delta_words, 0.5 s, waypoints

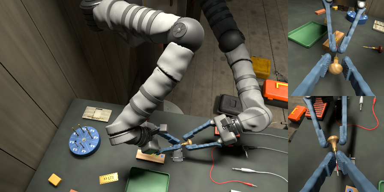R 60 740 318, 71 70 11, 15 0 -99, 1. L 107 742 326, -90 40 -14, -16 0 99, 23. Camera 806, -7 80 60, 100 8 0

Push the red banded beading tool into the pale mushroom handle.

R right 7 away 1 tipaway 0 close 1 L left 2 tipaway 0 close 22
